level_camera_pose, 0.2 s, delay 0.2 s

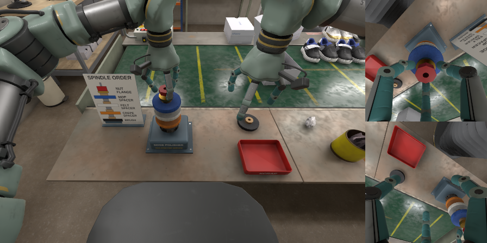R 181 303 328, 0 100 0, -100 0 -1, 114, tips 0 -65 146, 56 33 146, -56 33 146. L -57 328 406, 0 100 0, -99 0 15, 51, tips 0 33 146, 29 -17 147, -29 -17 146. Base. Head 0 50. Camera 1384, 0 77 64, 100 0 0
R545576332500600500400500499114t500500500i500500500m500500500 L486582352500600500401500515051t500500500i500500500m500500500 B500500500 E500500

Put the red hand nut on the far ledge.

L486582352500600500461500592051 E500499
